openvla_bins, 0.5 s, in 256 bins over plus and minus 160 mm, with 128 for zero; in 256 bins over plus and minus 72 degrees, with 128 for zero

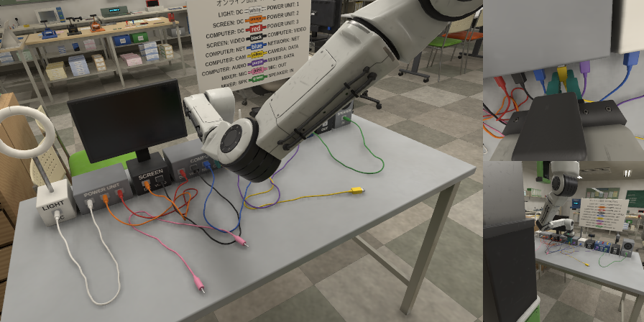R -66 2 995, -3 73 68, 88 -30 37, 16. Base. Camera 1371, -7 -85 -53

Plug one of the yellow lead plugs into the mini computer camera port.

124 124 135 128 128 128 0 128 128 128
